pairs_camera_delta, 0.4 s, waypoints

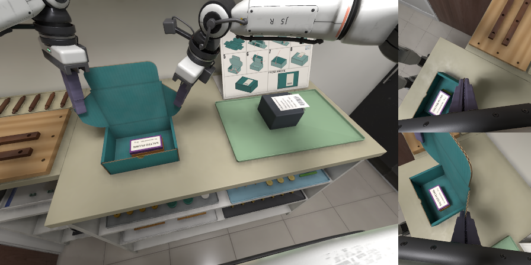R -61 -96 538, -38 48 79, 42 -68 61, 2. L -329 -67 484, -15 79 60, -76 -48 44, 2. Base. Head -12 50. Camera 1345, 0 -64 -77

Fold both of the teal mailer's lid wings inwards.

R: position x=-19 y=+25 z=-16 rotation rx=+4.3 ry=+20.3 rz=+25.7 grip=-2 | L: position x=+26 y=+17 z=-10 rotation rx=+4.3 ry=-21.4 rz=-25.2 grip=-2 | base forward=+0 left=+0 turn_left=+0.0 | head pan=+0.1 tilt=+0.0
